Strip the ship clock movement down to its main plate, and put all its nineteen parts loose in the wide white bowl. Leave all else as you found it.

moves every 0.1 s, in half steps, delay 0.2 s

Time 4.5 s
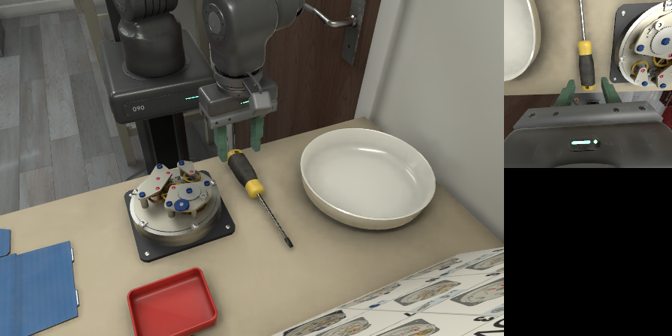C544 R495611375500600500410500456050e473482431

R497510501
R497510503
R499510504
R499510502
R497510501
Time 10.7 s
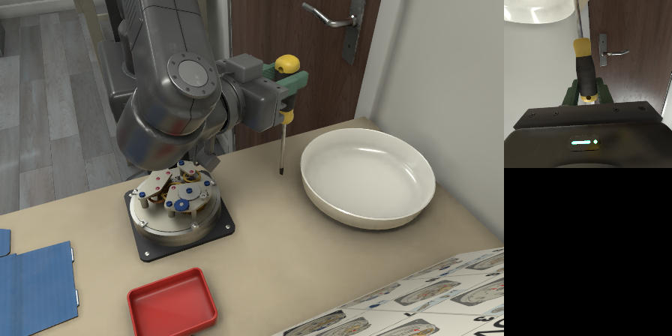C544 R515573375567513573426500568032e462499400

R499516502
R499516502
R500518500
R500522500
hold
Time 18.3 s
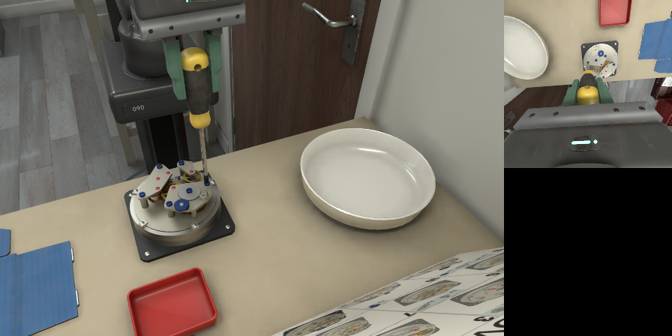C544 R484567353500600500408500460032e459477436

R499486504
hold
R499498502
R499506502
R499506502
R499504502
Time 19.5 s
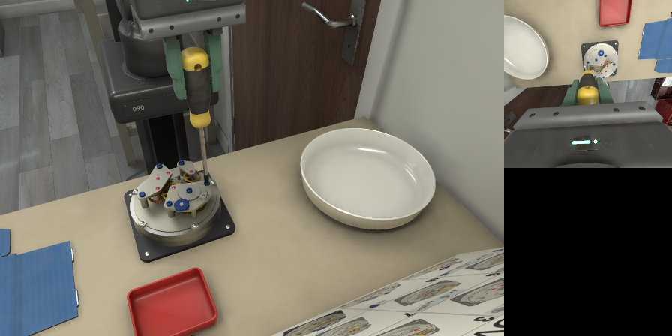C544 R484567353501600500408500460032e459477436

R500486500
R500488500
R499496502
R497504501
R497506501
R499504502
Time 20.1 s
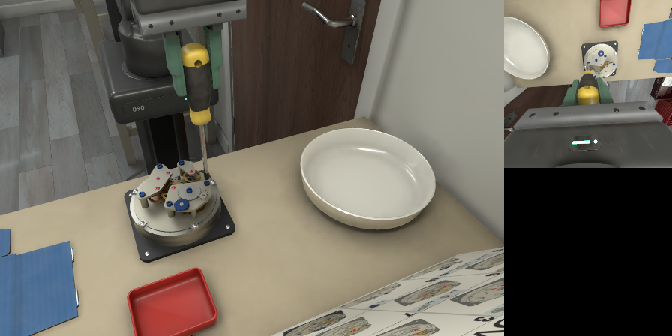C544 R484565353501600500408500460032e459477437

R499504502
R499504502
R499504502
hold
hold
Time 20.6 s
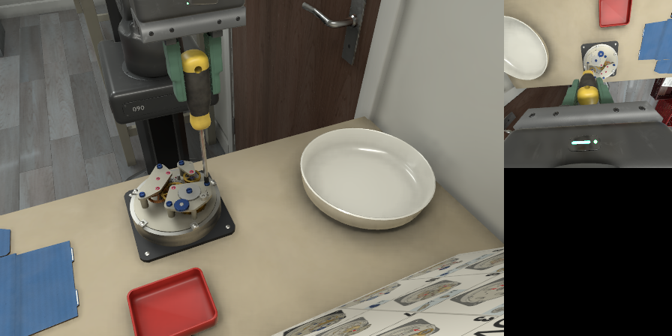C544 R484567352501600500408500460032e459477436

R501504503500486500500
R500504504500470500500
R502504505500454500500
R502504507500440500500
R503504510500422500500
R502504511500406500500
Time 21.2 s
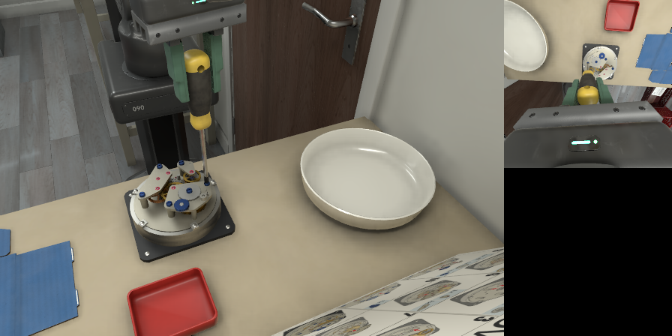C544 R484567353500600500418500443032e459477436

R502504511502400501500
R500504513504398501500
R497506514504398501500
R495506513504398501500
R495506513504398501500
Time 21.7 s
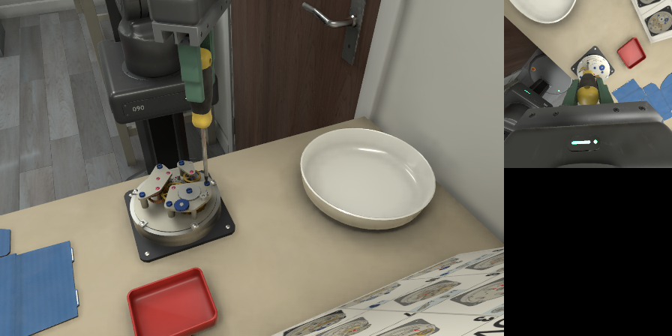C544 R485567354500600498488498401032e459476438

R493504512506398502500
R491504512506398502500
R489504511505398504500
R488504510505398504500
R486504508505398504500
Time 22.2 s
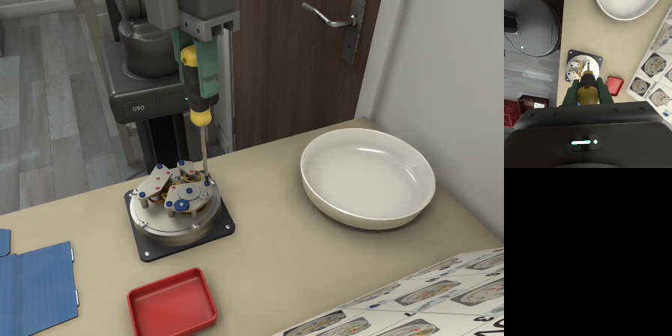C544 R484567356501600498573497432032e458475440

R485504505504398506500
R488504504502404505500
R490504503502440505500
R493504502502478505500
R495504502
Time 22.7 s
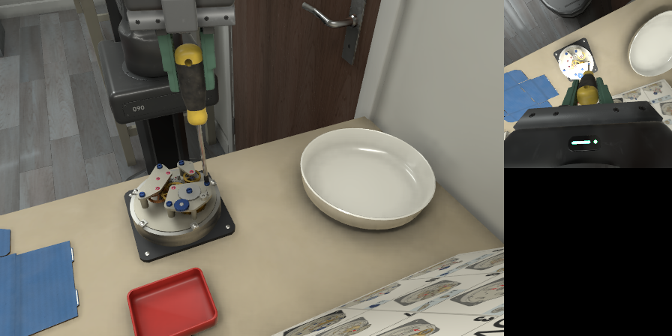C544 R482567356502600499598498518032e457475440

hold
hold
R494496504
R494490504502504505500
R499486504501518503500
R505488504500538500500
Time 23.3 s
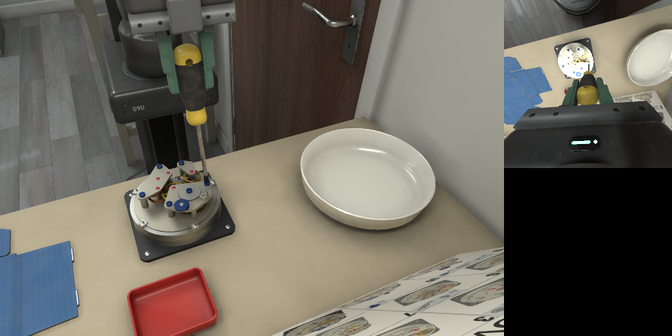C544 R481567356502600499596499527032e457475440

R507490503500568500500
R510490502500590500500
R510492497500602500500
R508494495500606500500
R506496489500608500500
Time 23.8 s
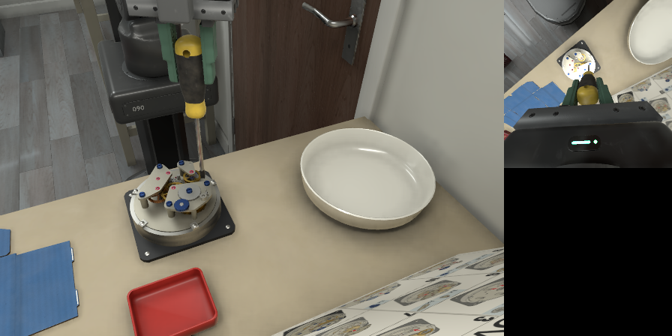C544 R482564356500600500598500480032e457475440

R505496487500608500500
R501496485500608500500
R500498483500608500500
R498500482500608500500
R496498483498608499500
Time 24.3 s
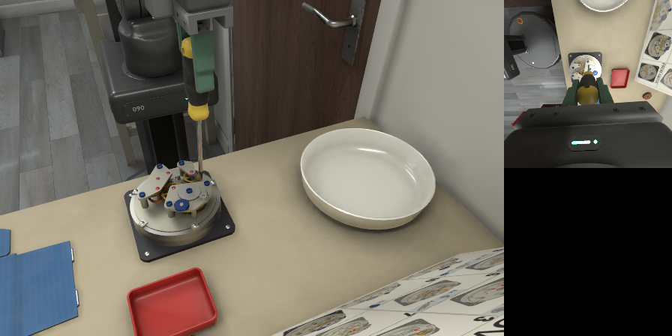C544 R484563353500600500536500407032e459476437

R491498484498608499500
R489498483500606500500
R487500484500600500500
R486500486500590500500
R488498491500564500500
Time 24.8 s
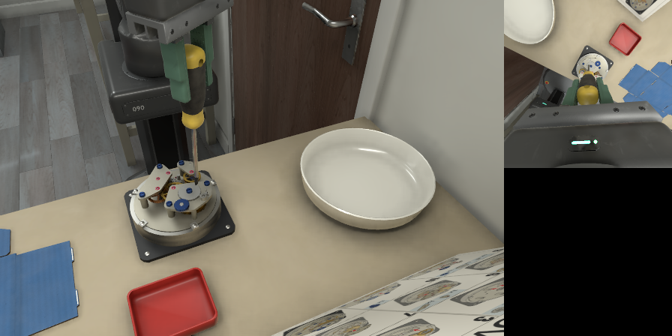C544 R483563348500600500440500420032e460478433

R491500495500536500500
R494504498500516500500
R498506499
R499504502
R501504503
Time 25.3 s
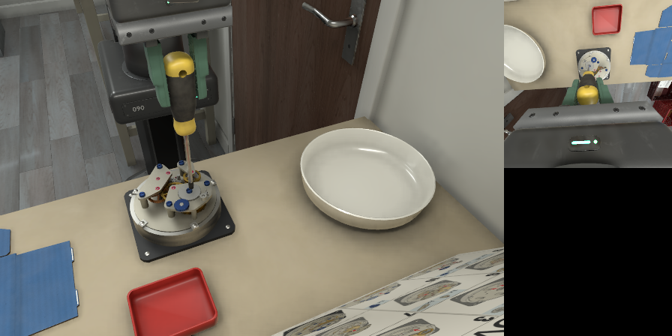C544 R480564345500600500408500460032e459479431

R499504502
R499506502
R499506502
R499504502
hold
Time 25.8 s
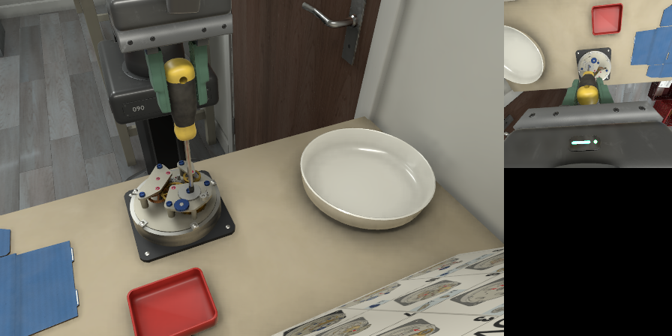C544 R480566345500600500408500460032e460479431

hold
hold
R499490504
R499482504
R495482509
R489490513
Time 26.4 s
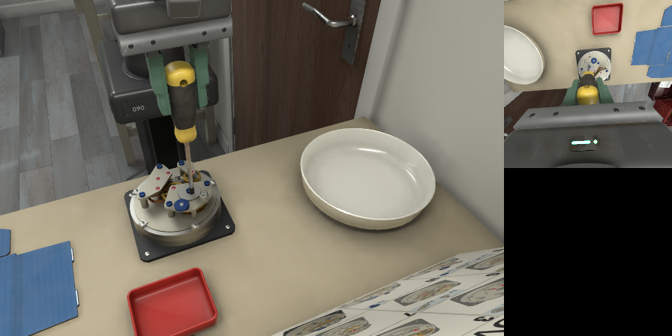C544 R480566345500600500408500460032e460479431

R491498512
R495502507
R499504502
R499506502
R499506502
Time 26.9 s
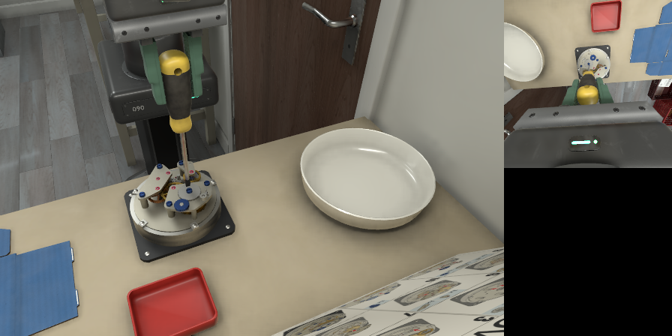C544 R479564347500600500408500460032e458478433

R499504502
R499504502
R499506502
hold
hold
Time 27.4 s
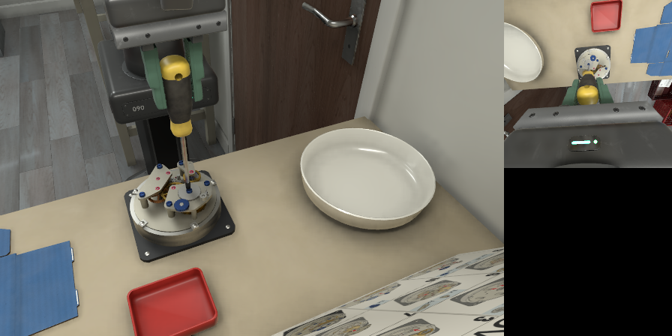C544 R479566347500600500408500460032e459478432

R499494502
R499486502
hold
R499498502
R499504502
R499504502
R499504502
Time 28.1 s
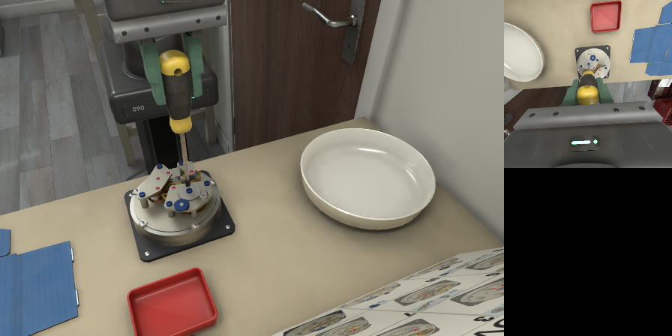C544 R479565347500600500408500460032e458478432

R499504502
R499504502
R499506502
hold
hold
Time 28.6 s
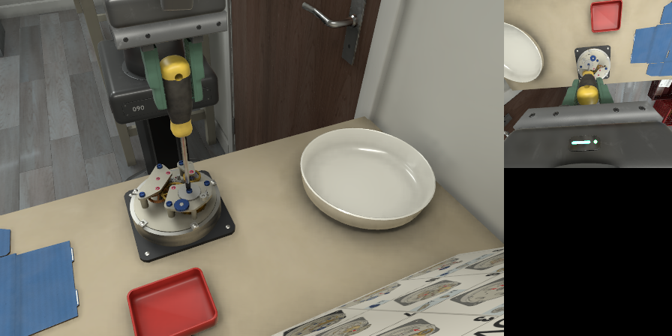C544 R479566347500600500408500460032e459478432

R499494502
R499486502
hold
R499498502
R499504502
R499504502
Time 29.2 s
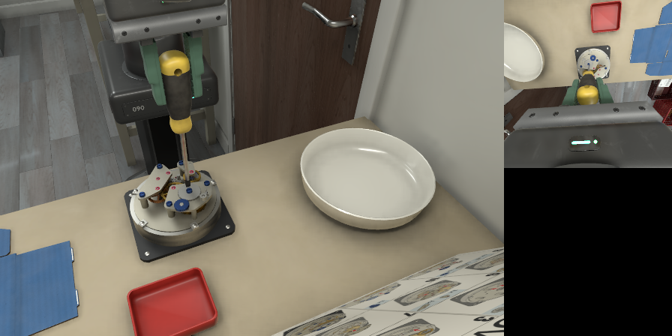C544 R479564347500600500408500460032e458478432

R499504502
R499504502
R499504502
R499504502
hold
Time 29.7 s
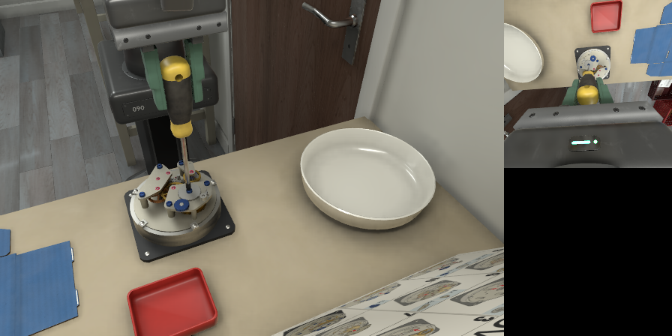C544 R479566346500600500408500460032e459478432

R499502502
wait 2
R500504504498488499500
R500504504498472499500
R502504505500456500500
R502504505500440500500
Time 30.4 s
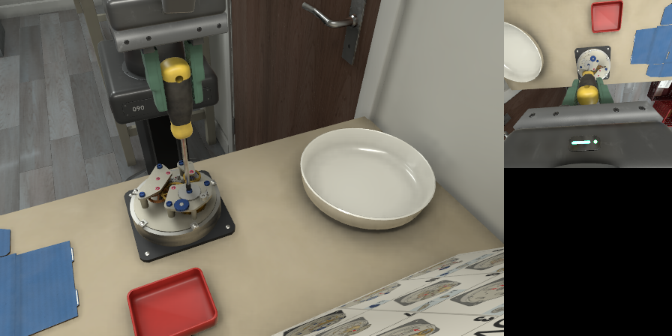C544 R479566347500600500410500457032e459478432

R503504508500420500500
R503504510500406500500
R502504511500400500500
R500504513500400500500
R500504513499400502500
